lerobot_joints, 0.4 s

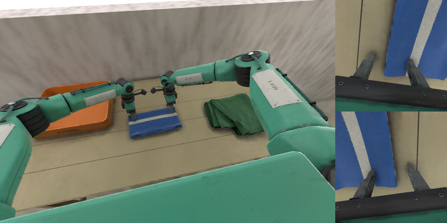R joints 86 22 -116 74 -80 68 -44, 641 -138 22, -14 -1 -99, 99 5 -14, 65. L joints 74 21 -96 74 86 -79 -33, 629 91 22, -15 -1 -99, -99 -6 15, 65. Torso joints 675. Base. Head -12 52. Camera 131 -16 659, 60 -13 -79, -21 -98 0
{"right_j1.pos": 85.9, "right_j2.pos": 22.1, "right_j3.pos": -115.6, "right_j4.pos": 74.1, "right_j5.pos": -79.7, "right_j6.pos": 68.1, "right_j7.pos": -43.8, "right_grip.pos": 59, "left_j1.pos": 74.5, "left_j2.pos": 21.0, "left_j3.pos": -96.2, "left_j4.pos": 74.1, "left_j5.pos": 85.9, "left_j6.pos": -79.2, "left_j7.pos": -33.0, "left_grip.pos": 59, "t1.pos": 675.1, "forward.pos": 0.0, "left.pos": 0.0, "turn_left.pos": 0.0, "pan.pos": -12.0, "tilt.pos": 51.9}

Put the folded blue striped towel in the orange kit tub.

{"right_j1.pos": 85.5, "right_j2.pos": 22.0, "right_j3.pos": -115.7, "right_j4.pos": 73.9, "right_j5.pos": -79.9, "right_j6.pos": 67.8, "right_j7.pos": -43.8, "right_grip.pos": 59, "left_j1.pos": 74.0, "left_j2.pos": 21.0, "left_j3.pos": -96.3, "left_j4.pos": 73.9, "left_j5.pos": 85.6, "left_j6.pos": -78.8, "left_j7.pos": -33.1, "left_grip.pos": 59, "t1.pos": 675.1, "forward.pos": 0.0, "left.pos": 0.2, "turn_left.pos": 0.0, "pan.pos": -12.0, "tilt.pos": 51.9}
